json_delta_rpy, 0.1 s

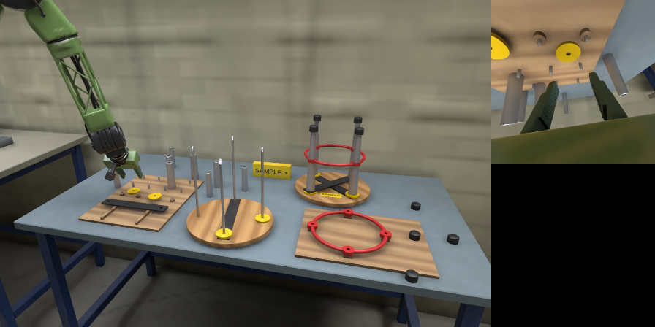R 781 333 66, 16 56 -81, -96 28 0, 55. Base. Camera 917 -926 584, 22 90 -37, 97 -25 -2

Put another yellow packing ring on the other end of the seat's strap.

{"arm": {"position": {"x": -0.1, "y": 0.4, "z": -2.1}}}
